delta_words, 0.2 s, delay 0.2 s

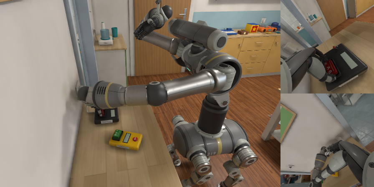R 21 181 863, -15 13 -98, -88 43 19, 81, tips 13 -10 103, 18 89 104, 3 90 105, -11 90 102, -24 88 86. L -209 575 737, 19 98 3, 20 0 -98, 31, tips 12 -8 105, 12 -66 105, 6 -38 53, -8 -36 47, -19 -35 43. Camera 633, 0 53 85, 100 0 0

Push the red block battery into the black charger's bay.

R right 0 L up 5 open 17t501510500i501486500m500501507r500501505l500502504
